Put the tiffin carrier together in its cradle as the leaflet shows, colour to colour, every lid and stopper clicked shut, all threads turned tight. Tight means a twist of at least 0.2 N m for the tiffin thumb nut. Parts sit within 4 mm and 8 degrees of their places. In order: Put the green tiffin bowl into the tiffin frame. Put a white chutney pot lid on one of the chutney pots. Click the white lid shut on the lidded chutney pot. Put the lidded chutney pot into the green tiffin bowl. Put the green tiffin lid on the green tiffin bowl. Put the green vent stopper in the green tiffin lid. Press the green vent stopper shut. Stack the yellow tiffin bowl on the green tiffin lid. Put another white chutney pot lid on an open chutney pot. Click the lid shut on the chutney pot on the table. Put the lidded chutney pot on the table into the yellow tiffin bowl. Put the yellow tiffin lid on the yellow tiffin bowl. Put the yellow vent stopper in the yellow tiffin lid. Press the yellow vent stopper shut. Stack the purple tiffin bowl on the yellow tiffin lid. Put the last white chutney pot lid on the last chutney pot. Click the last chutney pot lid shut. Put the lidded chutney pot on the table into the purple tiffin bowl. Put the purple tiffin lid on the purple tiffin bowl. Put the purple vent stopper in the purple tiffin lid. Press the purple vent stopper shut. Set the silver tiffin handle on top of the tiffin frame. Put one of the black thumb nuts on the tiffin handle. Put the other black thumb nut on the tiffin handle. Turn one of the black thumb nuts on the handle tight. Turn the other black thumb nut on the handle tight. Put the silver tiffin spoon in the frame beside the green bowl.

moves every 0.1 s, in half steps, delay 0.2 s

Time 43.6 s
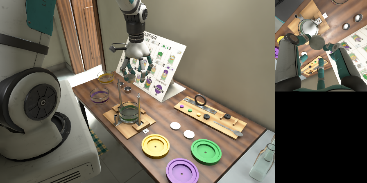C535 R496605434500600500574500568069t500442647i520495647m523531647r481526647l449483647e460476365

R486474463500468500500
R487476466500472500500
R490478471500480500500
R494486482499490502500
hold
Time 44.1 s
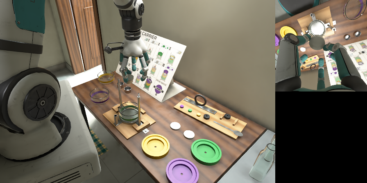C535 R493599426500600500554500584069t500442647i520495647m523531647r481526647l449483647e456471356

R500500497500500500500
hold
hold
hold
hold
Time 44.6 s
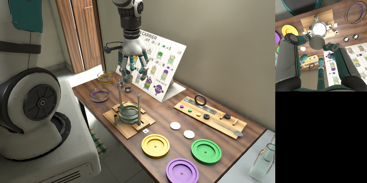C535 R492599425500600500551500586069t500442647i520495647m523531647r481526647l449483647e456470355

R498510499
R500526500
R500542500
R500556500
R500572500
